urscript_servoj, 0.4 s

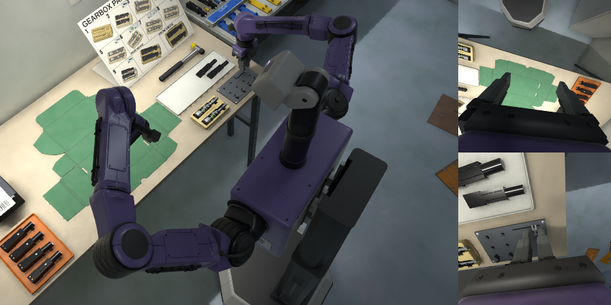R joints 114 76 55 96 -58 -92 -127, 483 -444 44, 0 1 -100, -12 -99 -1, 16. L joints 152 44 54 107 96 111 -167, 427 189 309, 0 0 -100, 0 100 0, 94. Torso joints 687. Base. Camera -108 499 1260, 29 -41 -86, -82 -57 0
servoj([1.9877, 1.3200, 0.9515, 1.6838, -1.0087, -1.6078, -2.2178]) # right
rq_move(211) # right
servoj([2.6475, 0.7607, 0.9377, 1.8640, 1.6801, 1.9323, -2.9065]) # left
rq_move(0) # left
set_torso([0.687])
set_base([0.000, 0.000, 0.0000])

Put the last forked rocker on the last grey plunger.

servoj([1.9711, 1.3007, 0.9490, 1.6601, -1.0128, -1.5851, -2.2439]) # right
set_base([0.000, 0.000, -0.0005])
